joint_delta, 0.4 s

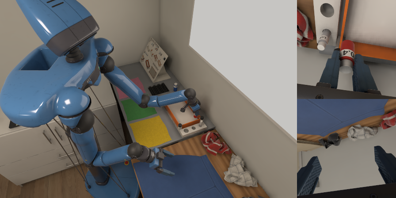R joints 6 -13 142 5 -74 -5, 485 -240 204, 82 0 -57, 0 100 0, 94. L joints -5 32 84 -10 -98 27, 674 199 132, 31 14 -94, -41 91 0, 26. Torso joints 737. Base. Camera 434 -691 1133, -8 71 -70, 100 7 -4

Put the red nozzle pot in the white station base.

R499500500499500501500 L434489492482507563494 B500500500
